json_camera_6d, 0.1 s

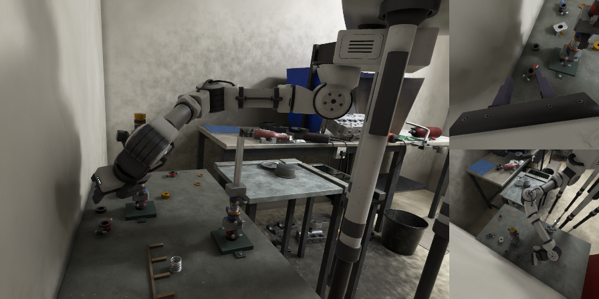R -283 110 601, -61 53 58, 61 -15 78, 46. Base. Camera 1167, 8 -97 -25
{"arm": {"position": [-0.283, 0.110, 0.601], "rotation": [-0.500, -0.834, 0.235, 0.612, -0.148, 0.777], "gripper": 0.046}, "base": [0.000, 0.000, 0.000]}

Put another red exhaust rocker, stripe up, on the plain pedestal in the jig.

{"arm": {"position": [-0.292, 0.140, 0.615], "rotation": [-0.430, -0.848, 0.311, 0.721, -0.115, 0.683], "gripper": 0.046}, "base": [0.000, 0.000, 0.000]}
